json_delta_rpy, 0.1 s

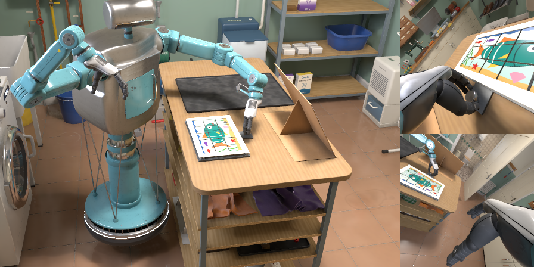R 360 -400 363, 0 0 -100, 92 38 0, 96, tips 15 -12 123, 21 106 124, 4 106 125. L 627 166 35, 0 1 -100, -37 93 1, 32, tips 16 -23 125, 24 -70 125, 7 -70 125. Base. Camera 1395 -1397 1050, -47 72 -52, 83 56 2

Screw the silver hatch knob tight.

{"left": {"position": {"x": 0.4, "y": 0.1, "z": -0.3}, "rotation": {"roll": 0.0, "pitch": -0.2, "yaw": 8.3}, "grip": 0.38, "thumb": {"thumb_x": -1.2, "thumb_y": -0.6, "thumb_z": -0.1}}}
